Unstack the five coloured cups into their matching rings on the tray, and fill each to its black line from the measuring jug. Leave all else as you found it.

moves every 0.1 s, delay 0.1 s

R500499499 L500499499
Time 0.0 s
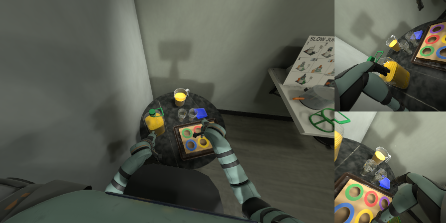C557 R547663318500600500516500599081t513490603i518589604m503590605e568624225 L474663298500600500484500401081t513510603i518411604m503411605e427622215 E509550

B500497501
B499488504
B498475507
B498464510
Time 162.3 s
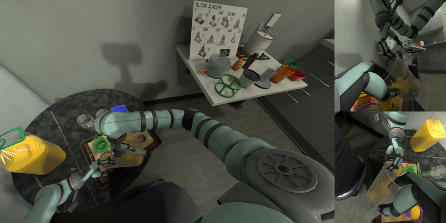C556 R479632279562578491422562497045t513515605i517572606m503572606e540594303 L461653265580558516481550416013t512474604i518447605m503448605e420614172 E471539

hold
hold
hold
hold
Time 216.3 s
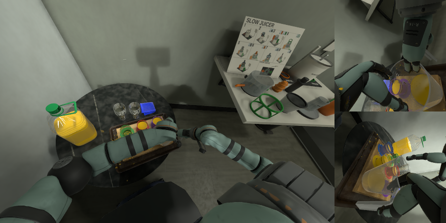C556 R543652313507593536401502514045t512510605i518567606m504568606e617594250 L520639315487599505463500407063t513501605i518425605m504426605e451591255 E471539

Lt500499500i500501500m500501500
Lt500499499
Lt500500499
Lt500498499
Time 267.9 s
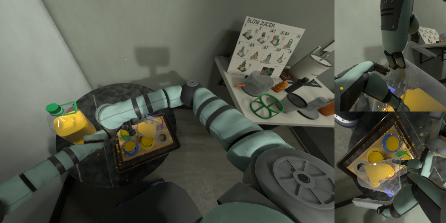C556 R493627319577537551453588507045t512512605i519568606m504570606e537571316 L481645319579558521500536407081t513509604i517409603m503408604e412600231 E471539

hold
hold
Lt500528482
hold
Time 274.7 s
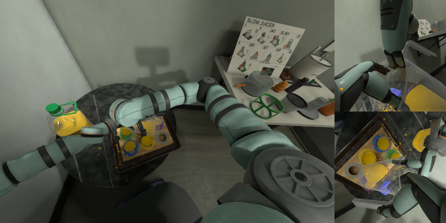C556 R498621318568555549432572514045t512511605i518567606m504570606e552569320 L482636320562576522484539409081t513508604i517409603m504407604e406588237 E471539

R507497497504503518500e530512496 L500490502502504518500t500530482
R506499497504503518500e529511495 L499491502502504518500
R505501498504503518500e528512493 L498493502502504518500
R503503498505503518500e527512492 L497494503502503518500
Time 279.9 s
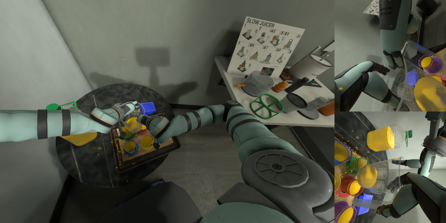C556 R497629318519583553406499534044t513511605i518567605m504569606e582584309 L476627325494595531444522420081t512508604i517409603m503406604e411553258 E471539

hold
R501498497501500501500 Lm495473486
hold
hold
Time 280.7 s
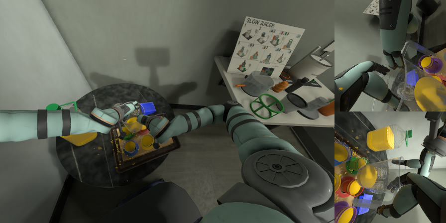C556 R497629318519583553406499535044t513511605i518567605m504569606e582584309 L476627325494595531444522420081t513508604i517409603m503407604e411553258 E471539

hold
hold
Lm496474486
Lt499526484
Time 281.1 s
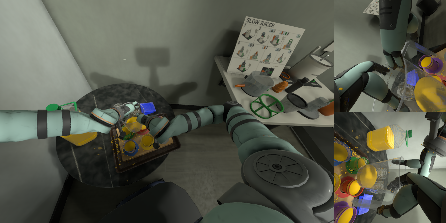C556 R497629318519583553406499535044t513511605i518567605m504569606e582584309 L476627325494595531444522420081t513508604i517409603m503407604e411553258 E471539

hold
hold
Lt499526485
hold
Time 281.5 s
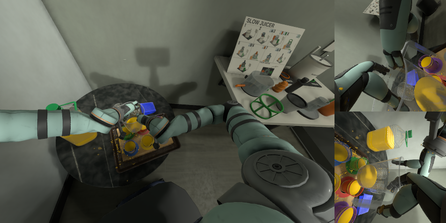C556 R497629318519583553406499535044t513511605i518567605m504569606e582584309 L476627325494595531444522420081t513508604i517409603m503407603e411553258 E471539

Lm496473488
hold
hold
Lt499528484
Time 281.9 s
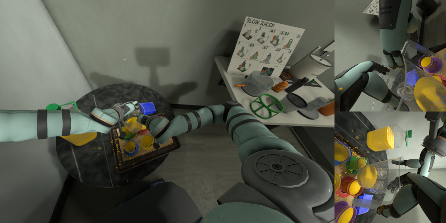C556 R497629318519583553406499535044t513511605i518567605m504569606e582584309 L476627325494595530444522420081t512507604i517409603m504406603e411553258 E471539

Lm495475488
Lt499529483m495475489
hold
Lt499529482m495475489
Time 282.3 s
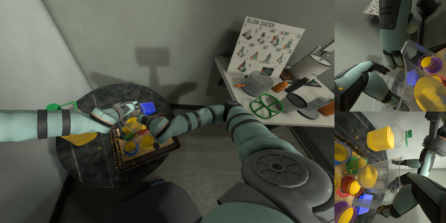C556 R497629318519583553406499535044t513511605i518567605m504569606e582584309 L476627325494595530444522420081t512507604i517409603m504406603e411553258 E471539

Lt499530482m495475488
Lm495475488
Lt498530481
R501498498
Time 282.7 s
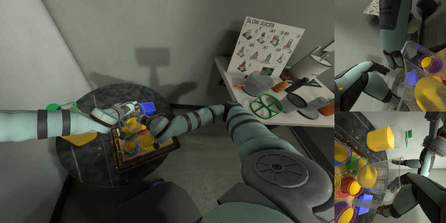C556 R497629318519583553406499535044t513511605i518567605m504569606e582584309 L476627325494595531444522420081t513508604i517409603m503407604e411553258 E471539

hold
hold
hold
hold
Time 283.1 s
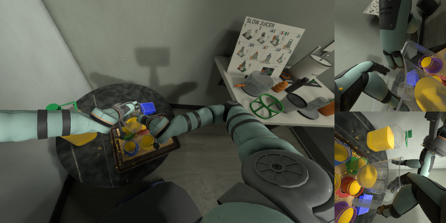C556 R497629318519583553406499535044t513511605i518567605m504569606e582584309 L476627325494595531444522420081t512508604i517409603m503407604e411553258 E471539

hold
Lt499530481
Lm496475487
hold
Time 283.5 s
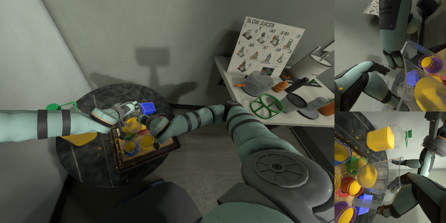C556 R497629318519583553406499535044t513511605i518567605m504569606e582584309 L476627325494595531444522420081t512508604i517409603m503407604e411553258 E471539

hold
Lt497529482
hold
hold
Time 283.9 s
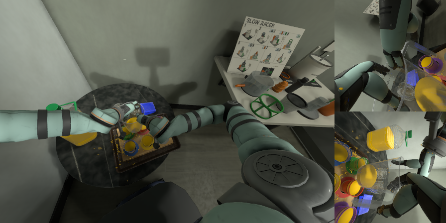C556 R497629318518583553406499534044t513511605i518567605m504569606e582584309 L476627325494595531444522420081t513509603i517409603m503408603e411553258 E471539

Lm496474488
hold
Lm496473488
Lt498529482
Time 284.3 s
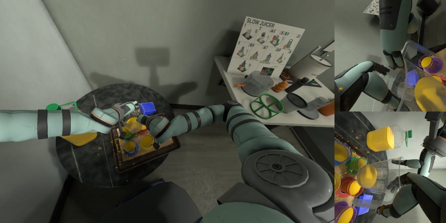C556 R497629318518583553406499534044t513511605i518567605m504569606e582584309 L476627325494595531444522420081t513509604i517409603m503408603e411553258 E471539

hold
hold
hold
hold
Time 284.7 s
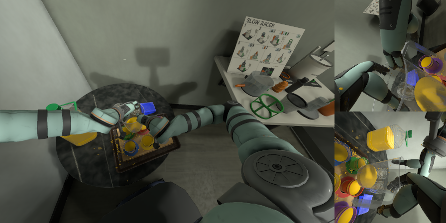C556 R497629318519583553406499535044t513511605i518567605m504569606e582584309 L476627325494595530444522420081t512509604i517409603m503407603e411553258 E471539

hold
Lt499529482
Lm497473488
Lt499507497i500506502m499492499
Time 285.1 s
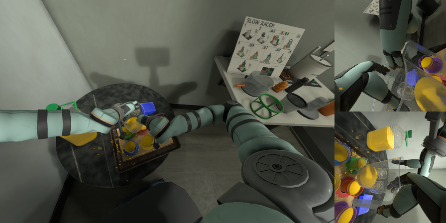C556 R497629318519583553406499535044t513511605i518567605m504569606e582584309 L476627325494595530444522420081t512509604i517409603m503407603e411553258 E471539

Lt500494500i500511502m500506501
Lt500489500i500513501m500512501
Lt499490500i500509499m499513501
Lt500492501i500505499m500510501
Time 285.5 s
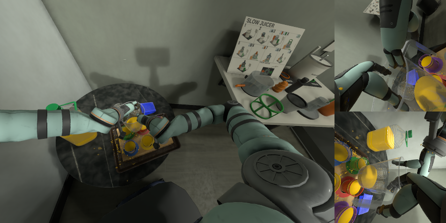C556 R497629318518583553406499534044t514511605i518567605m504569605e582584309 L476628325494595530444522420076t513505604i517420607m504411604e411553258 E471539

Rt502535490i499477495 Lt500495499i501500499m500506500
Lt500498498i500503500m500506500
Lt500501499m500505500
Lt500499500i500502500m500502500
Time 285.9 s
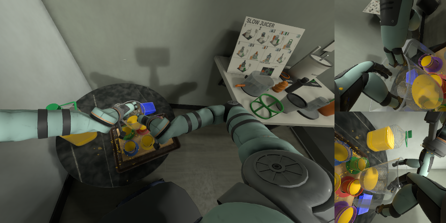C556 R498629318518582554406498534044t515511605i518567606m504568605e582584309 L476628325494595530444522420059t513495605i518424605m504422605e412553258 E471539

Rt501535490 Lt500486500i500509500m500505500
L500495499t500499500i500501500m500501500
L500487499i500499500m500502500
L500478498
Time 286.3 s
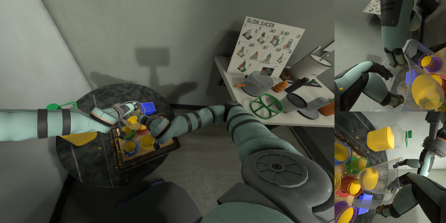C556 R498629318518582554406499534044t514511605i518567606m504568605e582584309 L476627325494595530444522420047t513489605i517431605m504427605e412553258 E471539

L500469499500500501500
L497466497500499501500e499470500
Rt501535490 L491471492500495500500e493475495
L483478487500489499500
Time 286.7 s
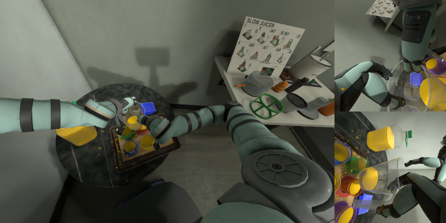C556 R498629318518582554406498534044t514511605i518567606m504568605e582584309 L475616325493595530444521420055t513494605i518427605m504427605e411542258 E471539

L475488483500485500500
L470496479500483500500
L469499477500481500500e484503486
L470500478500481501500e487501488
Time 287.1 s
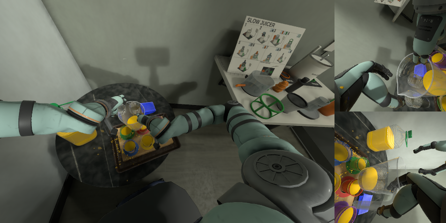C556 R494627316518582554406498534044t512511605i518566606m504569605e579583307 L462608316487595528462522410055t513494604i518427605m504427605e400538250 E471539

L471500479499482501500e488502488
L474499481500484500500e488502488
L481499486500488500500
L488500491500493501500
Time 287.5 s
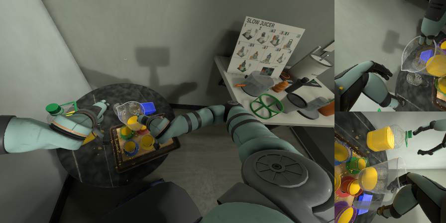C556 R498629318518582554406498534044t512511605i518566606m504569605e582584309 L452610309481595524487522403055t513494604i518427605m504427605e397540246 E471539

L495499495500497501500
hold
hold
L500498500500500500500
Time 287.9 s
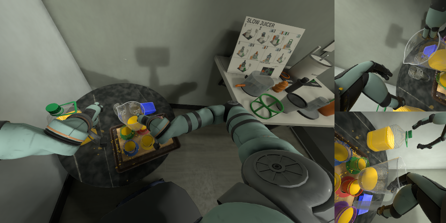C556 R498629318518582554406499534044t512511605i518566606m504569605e582584309 L449610307478595522494521403055t513494604i518427605m504427605e396540245 E471539

hold
B500499502
B498493508
B495484519
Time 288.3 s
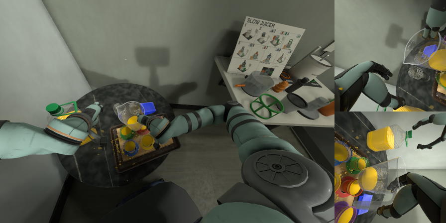C556 R498629318518582554406499534044t512511605i518566606m504569605e582584309 L449610307478595522494521402055t513494604i518427605m504427605e396540245 E471539

B493473532
B491464544
B489456553
B488449561
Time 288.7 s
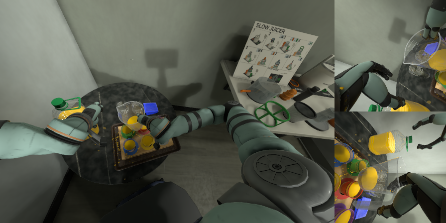C556 R496627319517582554405499533044t512511605i518566606m504569605e581582312 L448608307478595522496521402055t513494604i518427605m504427605e396538244 E472539

L501499499 B487443568
B486440572
R501500500 B486438574
R501500500 B486437575
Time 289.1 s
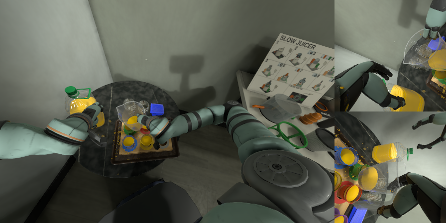C556 R495627316516582554405499531044t512511605i518566606m504569605e580582311 L447609303478595521497521402055t513494604i518427605m504427605e397539240 E471539

B486439573
B487443569
B488448562
Rt504535489i500478495m500485497 B489454555
